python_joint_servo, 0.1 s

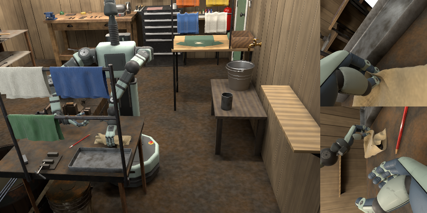R joints 53 56 56 75 -59 -54 38, 395 -198 812, -21 87 45, 65 47 -60, 39, tips 13 14 104, 18 65 105, 3 66 105, -11 66 102. L joints 96 -11 31 68 29 17 -6, 611 0 741, 9 0 -100, -99 8 -9, 0, tips 12 -44 100, 18 -47 106, 3 -45 105, -10 -40 103. Torso joints 692. Base. Camera 1969 364 1724, -88 -3 -47, -1 100 -4
right.servo_j([0.933, 0.977, 0.972, 1.306, -1.035, -0.950, 0.670])
right.gripper.move(0.039)
right.move_thumb(0.013, 0.014, 0.104)
right.move_index(0.018, 0.065, 0.105)
right.move_middle(0.003, 0.066, 0.105)
right.move_ring(-0.011, 0.066, 0.102)
left.servo_j([1.680, -0.183, 0.537, 1.184, 0.505, 0.293, -0.099])
left.gripper.move(0.000)
left.move_thumb(0.012, -0.044, 0.100)
left.move_index(0.018, -0.047, 0.106)
left.move_middle(0.003, -0.045, 0.105)
left.move_ring(-0.010, -0.040, 0.103)
torso.move(0.692)
base.move(0.000, 0.000, 0.000)

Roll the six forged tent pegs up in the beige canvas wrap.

right.gripper.move(0.040)
left.servo_j([1.680, -0.182, 0.536, 1.182, 0.503, 0.292, -0.101])
left.move_thumb(0.013, -0.035, 0.103)
left.move_index(0.017, -0.045, 0.105)
left.move_middle(0.003, -0.046, 0.105)
left.move_ring(-0.010, -0.047, 0.103)
